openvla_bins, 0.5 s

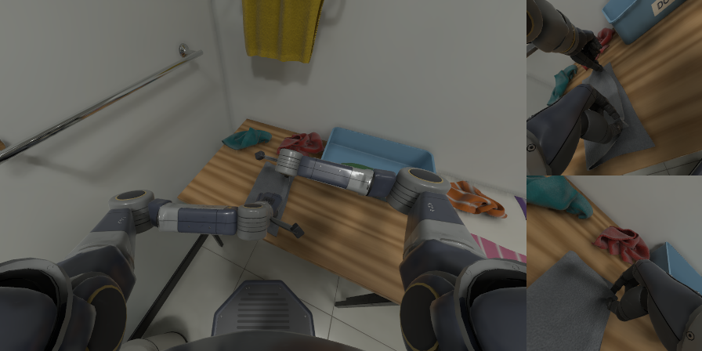R 102 -9 728, 2 57 82, 36 -77 53, 0, tips 15 37 123, 16 57 124, 7 45 62, -10 43 56, -22 42 51. L 33 137 616, 1 57 82, -36 77 -53, 0, tips 15 -39 123, 16 -56 125, 7 -45 62, -10 -43 56, -22 -42 51. Base. Head 0 52. Camera 617, 0 -61 -79

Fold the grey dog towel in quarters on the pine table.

136 138 136 128 127 125 0 128 128 128 128 128 128 128 128 128 128 128 128 128 128 128 137 138 135 128 126 127 1 128 128 128 128 128 128 128 128 128 128 128 128 128 128 128 128 128 128 128 128
